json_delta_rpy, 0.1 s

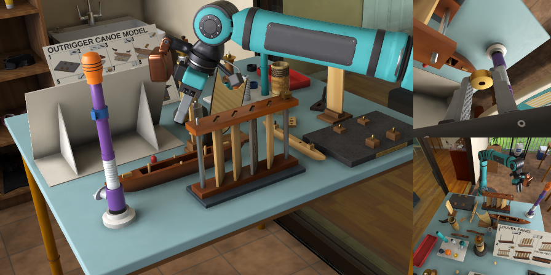R 391 600 260, 13 40 -91, -95 31 0, 28. Camera -693 697 724, 89 -12 -44, -17 -98 -7

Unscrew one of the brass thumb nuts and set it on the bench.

{"arm": {"position": {"x": -4.8, "y": 7.7, "z": -16.2}, "rotation": {"roll": 0.0, "pitch": -0.1, "yaw": -8.5}, "grip": 0.00}}
